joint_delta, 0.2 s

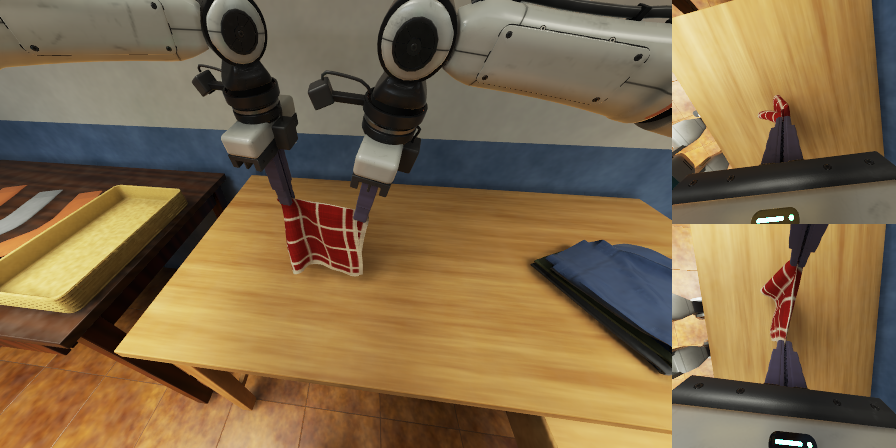R joints 110 25 -88 99 98 -89 2, 471 -48 1029, 22 9 -97, 93 -30 19, 2. L joints 123 25 -109 88 112 -79 -49, 520 97 1030, 18 -5 -98, 94 -30 19, 2. Torso joints 312. Base. Head 0 42. Camera 154 0 1287, 74 0 -67, 0 -100 0

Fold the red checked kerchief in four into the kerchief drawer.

R491511507497493505432498 L513504494530495503577499 B500500500
